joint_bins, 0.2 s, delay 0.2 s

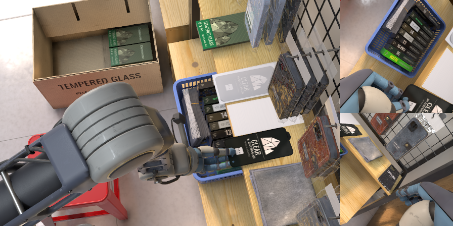R joints -2 21 25 144 -130 29 149, 563 -6 789, 0 0 -100, 100 0 0, 81, tips 13 -10 103, 18 89 104, 3 90 105, -11 90 102. L joints 16 64 -8 114 159 44 0, 729 311 625, 99 -1 -16, 15 -13 98, 0, tips 13 -33 104, 19 -42 105, 4 -42 104, -10 -40 103. Torso joints 407. Camera 588 41 1553, 2 39 -92, 98 -18 -5

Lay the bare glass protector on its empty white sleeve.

128 128 128 128 128 128 128 255 128 128 128 128 128 128 128 128 128 128 128 128 131 116 128 132 121 121 132 0 128 128 128 128 128 128 128 128 128 128 128 128 128
